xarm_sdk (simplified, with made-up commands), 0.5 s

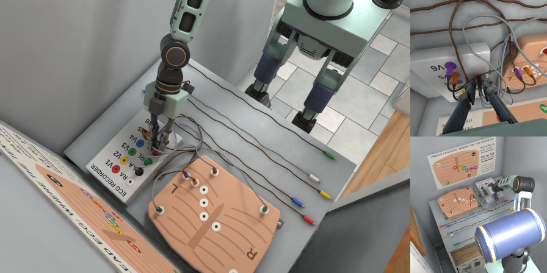R 676 -151 76, 57 9 -81, -15 99 0, 18. Base. Camera 800 171 828, -28 -28 -92, -61 79 -5
arm.set_servo_cartesian([676.3, -151.3, 75.5, 179.7, 35.6, -171.7])
arm.set_gripper_position(108)
base.move(0.0, 0.0, 0.0)

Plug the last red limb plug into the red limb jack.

arm.set_servo_cartesian([654.8, -153.5, 107.1, 179.0, 35.1, -172.5])
base.move(0.2, 0.1, 0.0)
